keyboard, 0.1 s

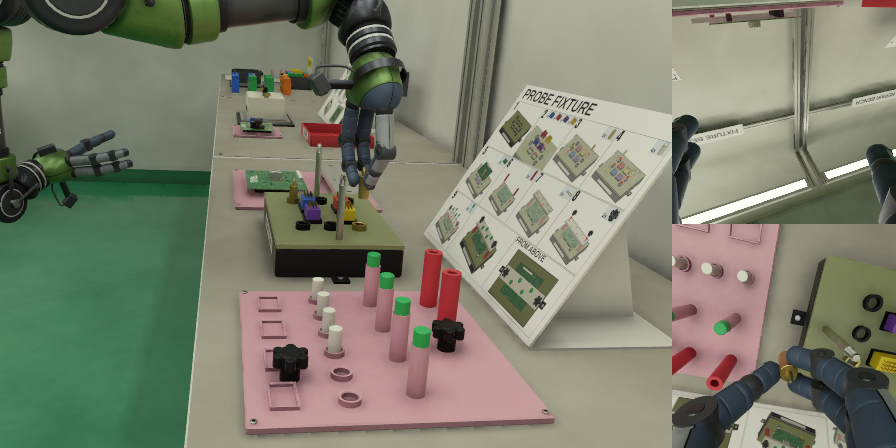R 50 178 840, -1 100 1, -44 -1 90, 4, tips 0 -11 145, 12 11 147, -12 10 146. L -413 246 1277, 86 -31 41, -47 -13 87, 126, tips 0 75 145, 12 -74 147, -12 -74 147. Base. Camera 325, 2 28 96, 100 -6 0

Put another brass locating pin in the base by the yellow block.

R> d1 f5 w15 x4
